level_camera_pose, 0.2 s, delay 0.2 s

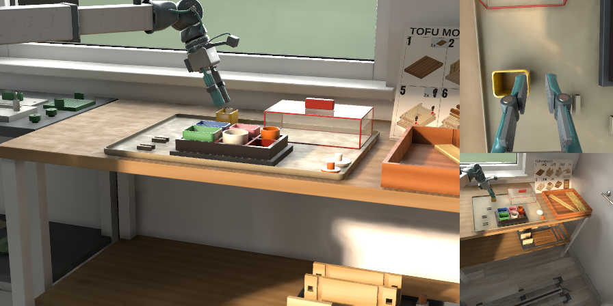R -22 379 1890, 39 91 -16, -36 -1 -93, 24. Base. Camera 467, 0 27 96, 100 0 0
R494595723539591484464499407024 B500500500

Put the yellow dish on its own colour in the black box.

R495596726539591485464500407024
